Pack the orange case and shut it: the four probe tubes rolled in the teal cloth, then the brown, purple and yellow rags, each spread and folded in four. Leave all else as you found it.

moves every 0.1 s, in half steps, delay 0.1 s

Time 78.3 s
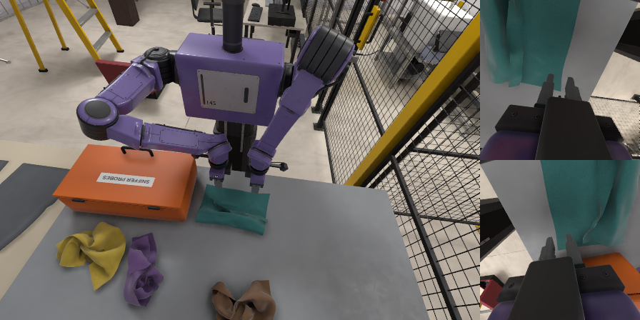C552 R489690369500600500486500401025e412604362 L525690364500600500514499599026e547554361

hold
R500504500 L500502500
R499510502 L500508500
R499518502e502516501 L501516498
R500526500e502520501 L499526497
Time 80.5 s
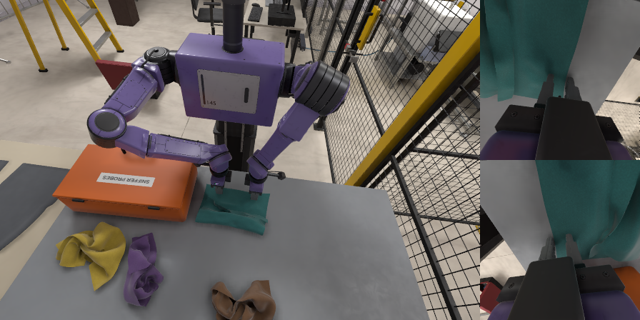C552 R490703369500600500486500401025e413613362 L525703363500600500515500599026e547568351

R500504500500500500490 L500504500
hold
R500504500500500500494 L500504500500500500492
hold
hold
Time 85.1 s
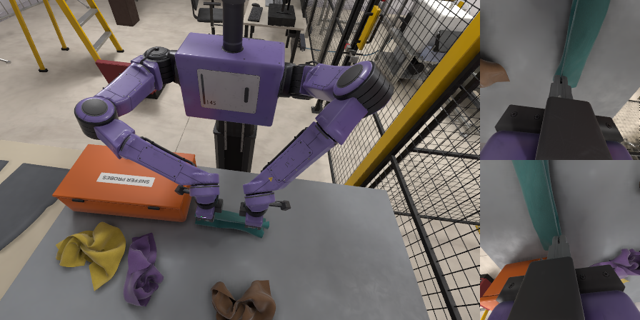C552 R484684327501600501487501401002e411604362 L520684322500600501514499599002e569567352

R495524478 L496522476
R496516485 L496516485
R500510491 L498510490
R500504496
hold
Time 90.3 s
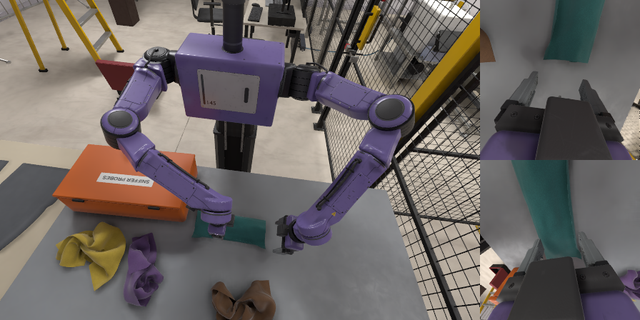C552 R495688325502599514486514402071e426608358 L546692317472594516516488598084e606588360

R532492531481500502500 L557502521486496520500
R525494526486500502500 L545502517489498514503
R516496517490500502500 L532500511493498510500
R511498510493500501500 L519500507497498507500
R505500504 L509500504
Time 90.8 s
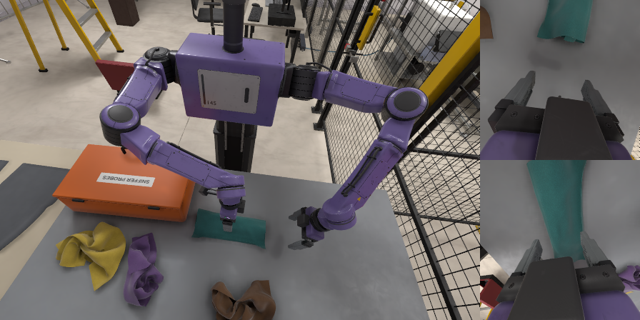C552 R502687331500600502486502401078e427605358 L557692321459591506514499599094e619593373

hold
L502500501
hold
hold
R495494497500502500500 L499498497498502499500
R489486495500504500503 L497494496497502496494
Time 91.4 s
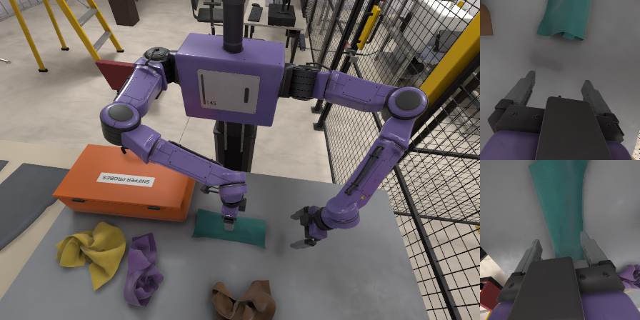C552 R502687331500600500485500401078e427604358 L558692321458591506514500599094e619593374

R478470490500510500500 L493486492496506494500
R468456484500514500500e469478505 L491480487496508489492
R453438477500520500500 L487472480495512487500e486480484
R440428473500526500504 L485468477494514484493e479478479
R432426467500532500500 L485466477493516483500e478478481
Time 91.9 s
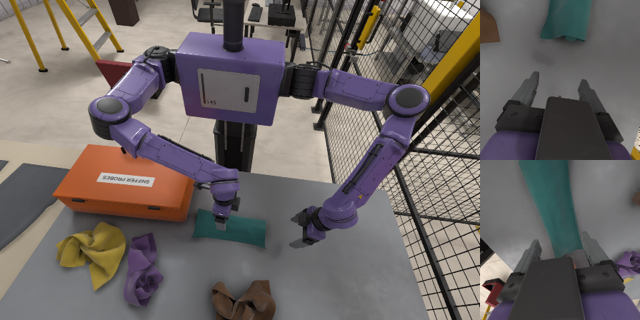C552 R494676327500600500473500404085e420599360 L556688318466594506521502598073e616590371

R428432465500536500500 L484462474493516483492e470466474
R426450464502538501500 L484462474493516483500e469464476
R428468465502540501500 L484464474493516483492
R430484466502540501500 L483468472493518483500
R433490465500540500503 L482472469494518484495
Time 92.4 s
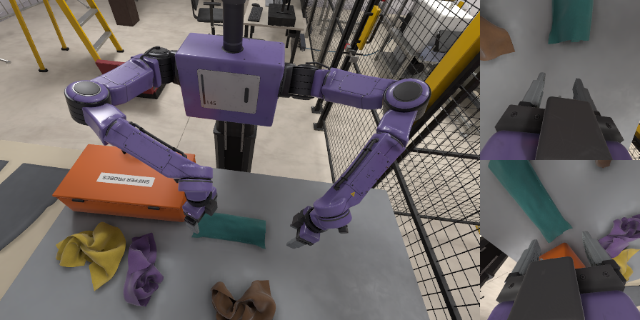C552 R479666320500600500449501414085e411592363 L553680313478598504533504594057e611584367

R434494466500540500500 L480476468494520486500
R434496466500540500500 L478482467495522488496
R434498466500538500500 L477488464494524490500
R434498466499538502500 L477492464495524491495
R434498466499538502500e479500512 L475496464497524492500
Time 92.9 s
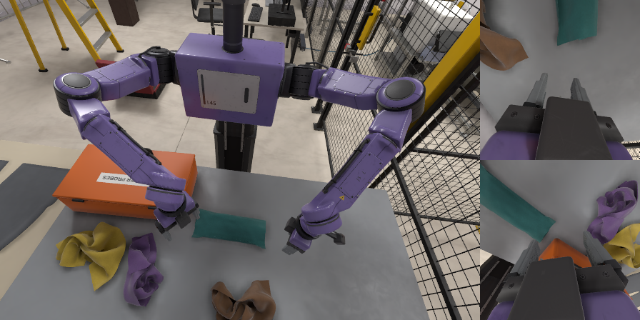C552 R463665312501600500423501436088e403589367 L548676304489599502550504586043e600579359

R434496466500540500503e480504510 L475498464496524494496
R433498468500540500500 L476500462496524494500
R433496468500540500500 L476500462496524494495
R434496466499540502500 L475500464498524495500
R434496466500540500500 L475500464498524495496
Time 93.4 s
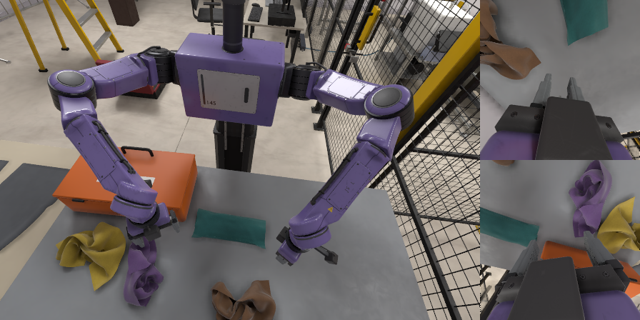C552 R448664304501600500407501463091e399589370 L542676296495600502566502575034e591581352

R434498466500540500500 L476498462496524494500
R436498467500538500503e491508505 L478500463496524494497
R442498472499532502500 L478500467495520496500
R453498477500526500500 L484500474497516496500
R468498484500520500500 L488500483497512496500
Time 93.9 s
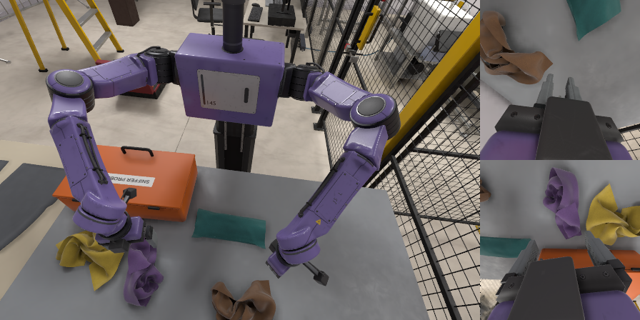C552 R435664298501600500401501489094e397590370 L537676288499600500577501564027e584583349

R481498489500512500500 L492498489
R491498496499506502500
L499500497500502500500
hold
hold
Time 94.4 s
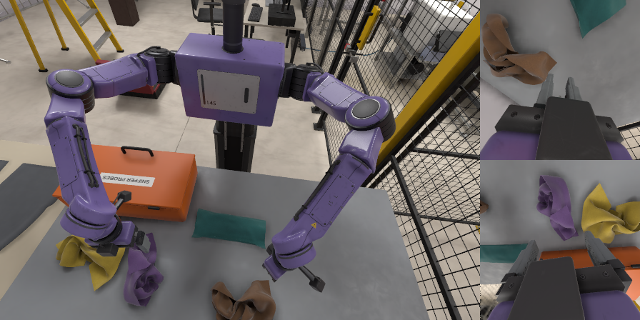C552 R431663296500600500400500496094e397590370 L536675286500600500580500560027e581584347

hold
R500506500 L500504500500498500500
R500512500 L498508499500496500500
R498526499500496500500 L497516496500494500500
R497536496 L495524493500492500500
R495554497500492500500 L494536490500490500500e487528489
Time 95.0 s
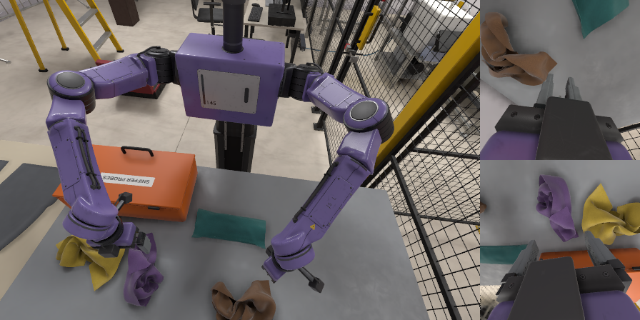C552 R431667295500600500400500495094e398591370 L536678286500600500578500562027e580586346

R495566496500492500500 L491546487500488500500
R495574497500492500500e507540490 L491550487500486500500
R495574496500492500500e509542491 L491550487500486500500
R496574498500494500500e508544493 L492552489500486500500
R498574499 L492552489497488501500
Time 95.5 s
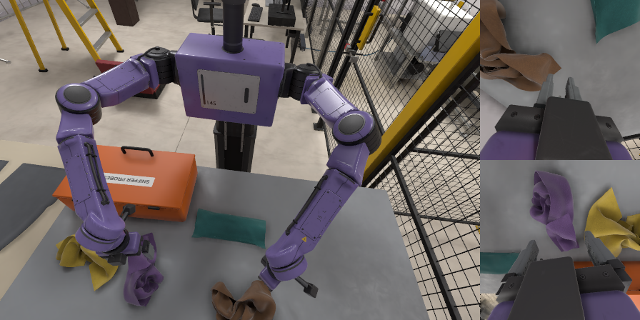C552 R430683295500600501401500489094e400600368 L534689283500600501571499570027e575594344

R499576502 L495552493497492501500
R500572500 L498550495498494499500
R500564500 L498546499
R500552500 L498538499
R497536501 L500526500499500502500
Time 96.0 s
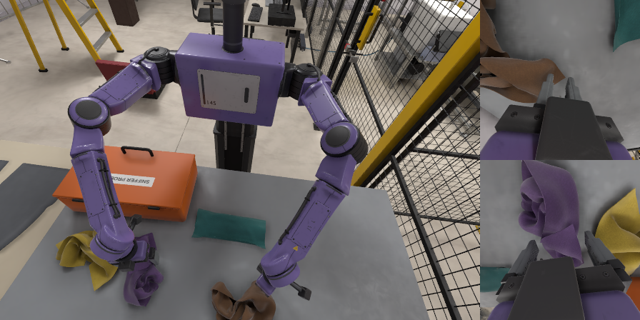C552 R430699295500600501401500488094e404608366 L533700282501600500568500573027e570601342

R499522502 L500516500
R500510500 L500506500
hold
hold
hold
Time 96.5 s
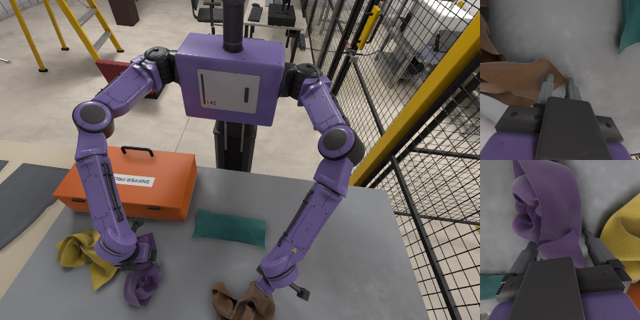C552 R430702295500600500401500488094e404610365 L533702282500600500568500573027e570602342

L500500500
L500502500
L500506500
L500506500
L500508500500500500490
hold
L501506503
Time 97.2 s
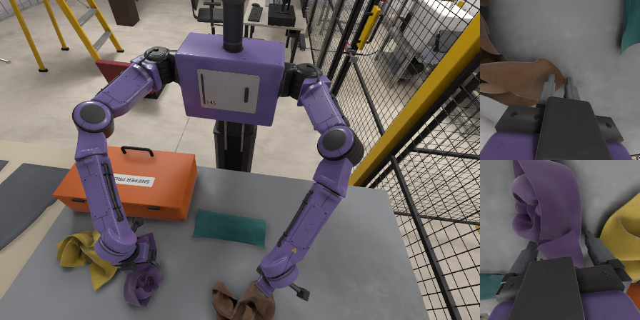C552 R430701295500600500401500488094e404610366 L533703281500600499568501573017e570603342

hold
L501506503501500498491
hold
L501506503501500498495
hold
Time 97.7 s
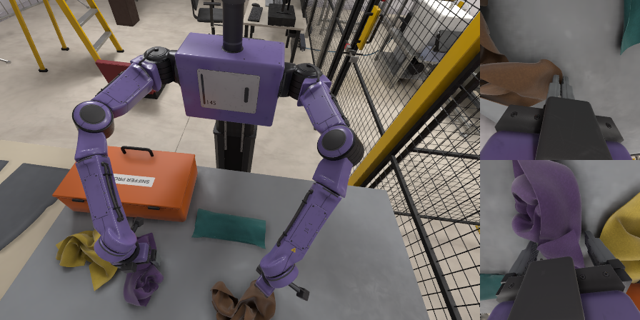C552 R430702295500600500401500488094e404610366 L533703282500600499568500573000e570603342

hold
hold
hold
L502508501
hold
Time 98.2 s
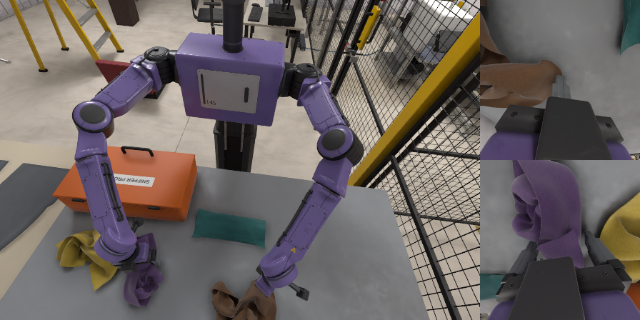C552 R430701295500600500401500488094e404610366 L533703282500600499568500574000e570603342

L502506501
hold
hold
L502508501
hold
hold
L502506501
hold
hold
L502508501
hold
hold
L502506501
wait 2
L502508501
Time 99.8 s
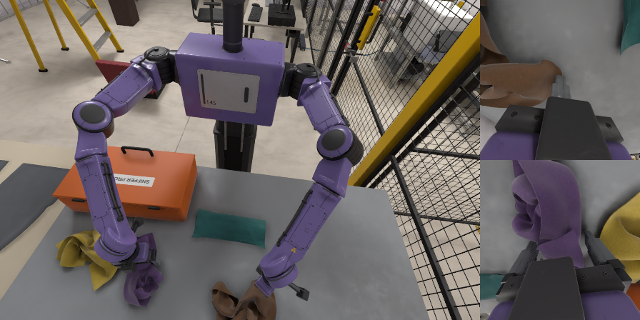C552 R430702295500600500401500488094e404610366 L533703282500600499568500574000e570603342

hold
L502506501
hold
hold
L502508501
hold
hold
L502506501
hold
hold
L502508501
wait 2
L502506501
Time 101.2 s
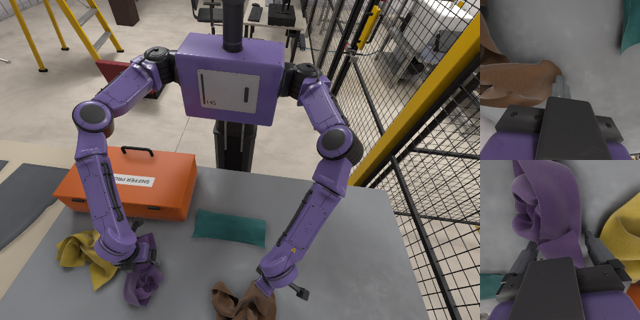C552 R430701295500600500401500488094e404610366 L533703282500600499568500574000e570603342

hold
hold
L502508501
hold
hold
L502506501
hold
hold
L502508501
hold
L502506501
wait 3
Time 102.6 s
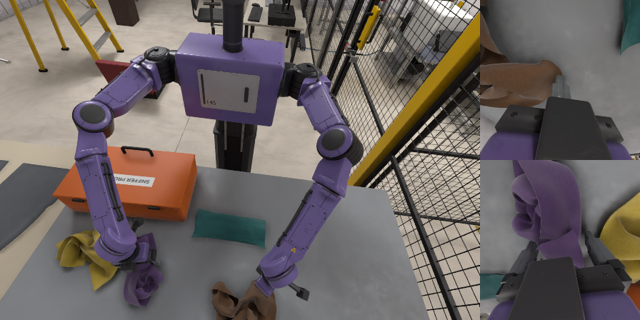C552 R430701295500600500401500488094e404610366 L533703282500600499568500574000e570603342

L502508501
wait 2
R501502498500498500460
R502502496500498500460
R502502496500498500460
R501500498500500500490
R500500500500500500490
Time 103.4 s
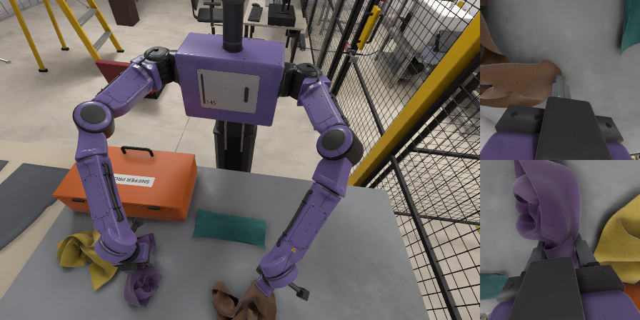C552 R430702295500600500401500487054e405610365 L533703282500600499568500574000e570603342

R500500500499500502490
R501502498500500500490
R501502498500500500490
R501502498500500500490e496508503
R501500498500500500490
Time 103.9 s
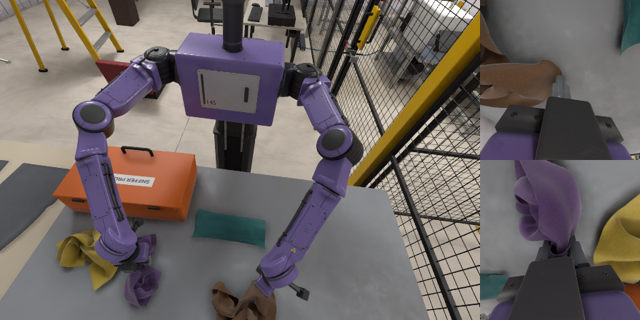C552 R430702295500600500401500487026e405610365 L533703282500600499568500574000e570603342

R501500498500500500490
R501500498500500500490
R500502500500500500491
R500502500500500500491
R499502497500500500493
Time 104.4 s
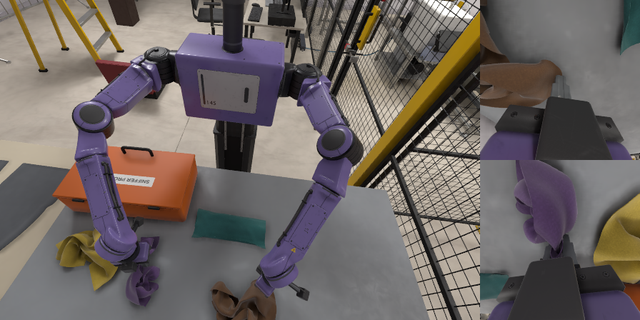C552 R430701295500600500401500487013e404610366 L533703282500600499568500574000e570603342

R499502497500500500494
R501502498500500500495
R501502498502500501495
R501502498502500501495
hold
hold
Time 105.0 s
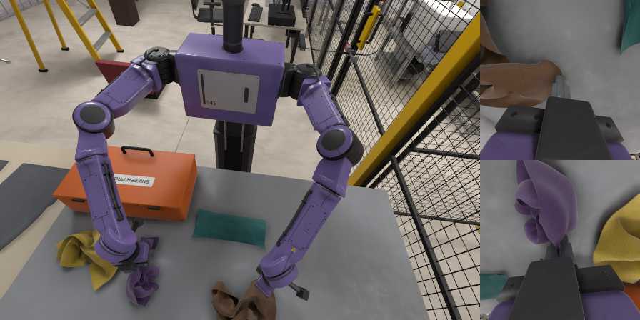C552 R430701295500600500401500487008e404611366 L533703282500600499568500574000e570603342

hold
L500498500502502501500
L500486500502502501519
L498476499
L495472496500500500536
L494478495
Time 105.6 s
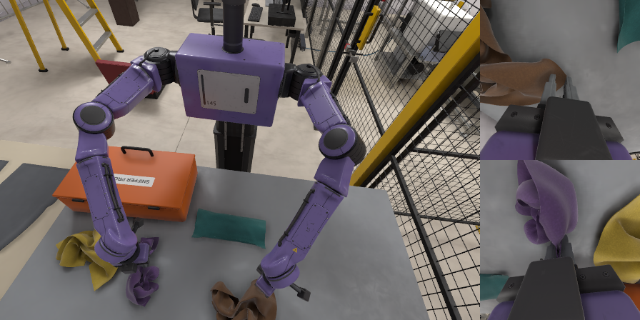C552 R430701294500600500401500487008e404611366 L533699281500600500568500573042e570601342

L492488494
L495494496
hold
hold
L500500500
hold
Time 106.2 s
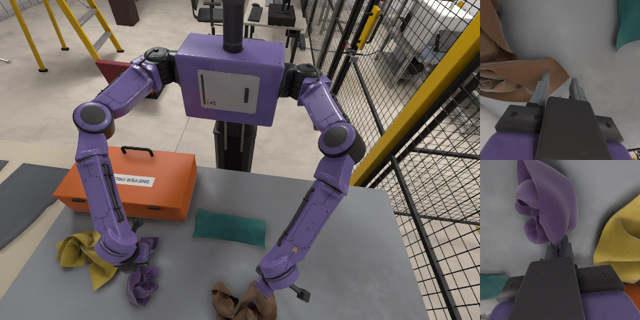C552 R430701294500600500401500487008e404611366 L532698281500600500568500573042e570600342

hold
L499502497500498500500
L499502497500496500497
L496502494500490500500
L495504493500486500500
L494510490500484500500
